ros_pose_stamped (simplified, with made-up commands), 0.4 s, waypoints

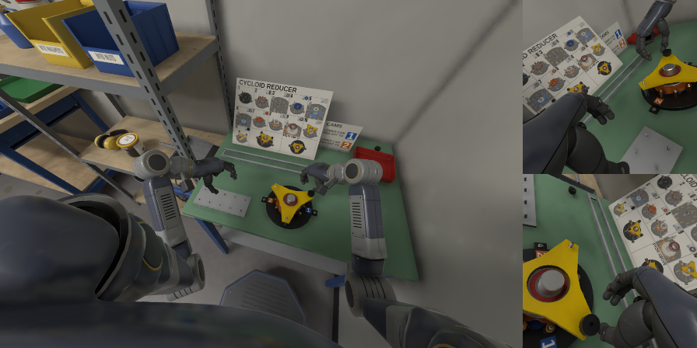R 497 -61 75, 0 0 -100, 67 74 0, 31, tips 11 26 123, 24 73 125, 7 72 125, -10 40 66, -21 39 60. L 389 238 127, 4 -25 -97, -86 48 -16, 64, tips 15 -7 124, 24 -86 126, 6 -86 125, -10 -40 66, -22 -39 60. Base. Head 16 54. Camera 104 21 643, 56 16 -81, 28 -96 0
right_pose: {position: {x: 0.4971, y: -0.0607, z: 0.0752}, orientation: {x: -0.357, y: -0.934, z: 0.001, w: 0.001}}
right_gripper: {position: 0.0314}
right_thumb: {thumb_x: 0.0110, thumb_y: 0.0261, thumb_z: 0.1234}
right_index: {index_x: 0.0238, index_y: 0.0725, index_z: 0.1251}
right_middle: {middle_x: 0.0067, middle_y: 0.0723, middle_z: 0.1252}
right_ring: {ring_x: -0.0097, ring_y: 0.0398, ring_z: 0.0659}
right_little: {little_x: -0.0210, little_y: 0.0388, little_z: 0.0596}
left_pose: {position: {x: 0.3894, y: 0.2376, z: 0.1267}, orientation: {x: 0.496, y: -0.858, z: 0.122, w: 0.046}}
left_gripper: {position: 0.0638}
left_thumb: {thumb_x: 0.0149, thumb_y: -0.0072, thumb_z: 0.1245}
left_index: {index_x: 0.0236, index_y: -0.0859, index_z: 0.1256}
left_middle: {middle_x: 0.0063, middle_y: -0.0863, middle_z: 0.1253}
left_ring: {ring_x: -0.0097, ring_y: -0.0402, ring_z: 0.0657}
left_little: {little_x: -0.0216, little_y: -0.0388, little_z: 0.0596}
base: {forward: 0.0000, left: 0.0000, turn_left: 0.000}
head: {pan: 0.279, tilt: 0.941}

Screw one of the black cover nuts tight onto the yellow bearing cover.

right_pose: {position: {x: 0.4691, y: -0.0670, z: 0.0753}, orientation: {x: -0.339, y: -0.941, z: 0.000, w: 0.000}}
right_gripper: {position: 0.0360}
right_thumb: {thumb_x: 0.0144, thumb_y: 0.0211, thumb_z: 0.1245}
right_index: {index_x: 0.0236, index_y: 0.0728, index_z: 0.1251}
right_middle: {middle_x: 0.0071, middle_y: 0.0723, middle_z: 0.1251}
right_ring: {ring_x: -0.0098, ring_y: 0.0398, ring_z: 0.0658}
right_little: {little_x: -0.0212, little_y: 0.0393, little_z: 0.0594}
left_pose: {position: {x: 0.3886, y: 0.2378, z: 0.1271}, orientation: {x: 0.497, y: -0.858, z: 0.122, w: 0.045}}
left_thumb: {thumb_x: 0.0149, thumb_y: -0.0066, thumb_z: 0.1245}
left_index: {index_x: 0.0236, index_y: -0.0860, index_z: 0.1257}
left_middle: {middle_x: 0.0063, middle_y: -0.0859, middle_z: 0.1253}
left_ring: {ring_x: -0.0098, ring_y: -0.0401, ring_z: 0.0655}
left_little: {little_x: -0.0214, little_y: -0.0388, little_z: 0.0595}
base: {forward: -0.0001, left: 0.0000, turn_left: 0.000}
